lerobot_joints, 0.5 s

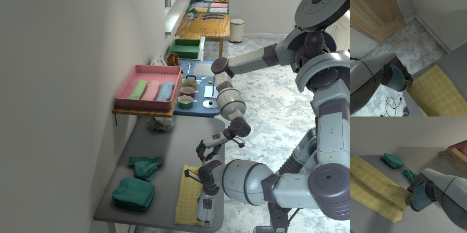R joints 78 24 -113 122 -2 -88 104, 491 91 831, 27 5 -96, 95 18 27, 0, tips 21 51 151, 30 69 153, 6 70 153. L joints 65 81 -83 116 64 -70 132, 472 444 833, 0 -50 -87, 1 -87 50, 0, tips 20 -51 154, 30 -63 155, 5 -62 154. Torso joints 535. Base. Camera 456 1285 1892, 13 -82 -56, -99 -15 -1
{"right_j1.pos": 77.7, "right_j2.pos": 23.9, "right_j3.pos": -112.8, "right_j4.pos": 121.8, "right_j5.pos": -1.6, "right_j6.pos": -87.9, "right_j7.pos": 104.1, "right_grip.pos": 0, "right_thumb_x.pos": 21.4, "right_thumb_y.pos": 51.3, "right_thumb_z.pos": 150.6, "right_index_x.pos": 29.9, "right_index_y.pos": 69.1, "right_index_z.pos": 152.9, "right_middle_x.pos": 5.6, "right_middle_y.pos": 69.7, "right_middle_z.pos": 152.6, "left_j1.pos": 65.4, "left_j2.pos": 80.5, "left_j3.pos": -82.5, "left_j4.pos": 115.8, "left_j5.pos": 63.7, "left_j6.pos": -70.1, "left_j7.pos": 132.0, "left_grip.pos": 0, "left_thumb_x.pos": 20.4, "left_thumb_y.pos": -51.2, "left_thumb_z.pos": 153.7, "left_index_x.pos": 29.9, "left_index_y.pos": -63.1, "left_index_z.pos": 155.1, "left_middle_x.pos": 5.5, "left_middle_y.pos": -61.6, "left_middle_z.pos": 153.7, "t1.pos": 535.0, "forward.pos": 0.0, "left.pos": 0.0, "turn_left.pos": 0.0}

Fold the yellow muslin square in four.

{"right_j1.pos": 75.7, "right_j2.pos": 23.5, "right_j3.pos": -113.9, "right_j4.pos": 120.9, "right_j5.pos": -3.5, "right_j6.pos": -88.0, "right_j7.pos": 104.9, "right_grip.pos": 0, "right_thumb_x.pos": 22.4, "right_thumb_y.pos": 53.5, "right_thumb_z.pos": 149.9, "right_index_x.pos": 29.8, "right_index_y.pos": 67.0, "right_index_z.pos": 152.2, "right_middle_x.pos": 5.5, "right_middle_y.pos": 70.1, "right_middle_z.pos": 152.5, "left_j1.pos": 63.2, "left_j2.pos": 80.5, "left_j3.pos": -83.8, "left_j4.pos": 116.0, "left_j5.pos": 60.9, "left_j6.pos": -67.9, "left_j7.pos": 133.8, "left_grip.pos": 0, "left_thumb_x.pos": 22.0, "left_thumb_y.pos": -63.8, "left_thumb_z.pos": 149.4, "left_index_x.pos": 29.2, "left_index_y.pos": -53.4, "left_index_z.pos": 151.8, "left_middle_x.pos": 5.7, "left_middle_y.pos": -59.8, "left_middle_z.pos": 152.7, "t1.pos": 535.0, "forward.pos": 0.1, "left.pos": -0.1, "turn_left.pos": 0.0}
